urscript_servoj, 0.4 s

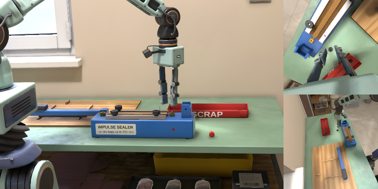R joints 34 57 -19 71 19 56 -18, 465 -431 104, -1 2 -100, 61 79 1, 33. Torso joints 417. Base. Camera -1110 -613 504, 96 17 -23, 16 -99 -5
servoj([0.5990, 0.9974, -0.3242, 1.2416, 0.3368, 0.9715, -0.3181])
rq_move(193)
set_torso([0.417])
set_base([0.000, 0.000, 0.0000])

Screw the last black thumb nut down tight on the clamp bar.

servoj([0.6719, 1.1611, -0.2480, 1.0609, 0.2908, 0.9567, -0.5484])
